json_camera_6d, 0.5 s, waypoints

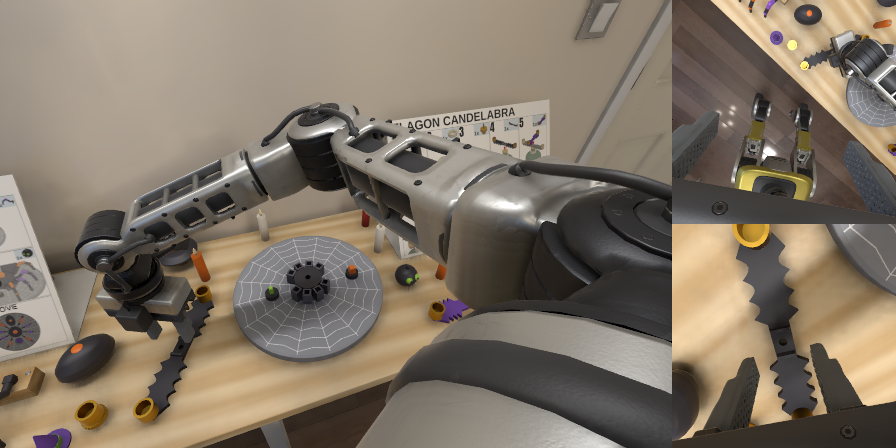R -271 178 523, 0 75 66, 100 6 -7, 47. L -310 -57 95, 0 75 66, 67 -49 56, 110. Base. Head -48 41. Camera 1318, 0 -75 -66
{"right": {"position": [-0.271, 0.178, 0.523], "rotation": [0.096, -0.659, 0.746, 0.995, 0.061, -0.074], "gripper": 0.047}, "left": {"position": [-0.310, -0.057, 0.095], "rotation": [-0.744, -0.441, 0.502, 0.668, -0.490, 0.560], "gripper": 0.110}, "base": [0.000, 0.000, 0.000], "head": [-0.838, 0.719]}

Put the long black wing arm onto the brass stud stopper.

{"right": {"position": [-0.271, 0.212, 0.555], "rotation": [0.098, -0.660, 0.745, 0.995, 0.066, -0.072], "gripper": 0.034}, "left": {"position": [-0.310, -0.057, 0.094], "rotation": [-0.744, -0.441, 0.502, 0.668, -0.491, 0.560], "gripper": 0.110}, "base": [0.000, 0.000, 0.000], "head": [-0.837, 0.719]}
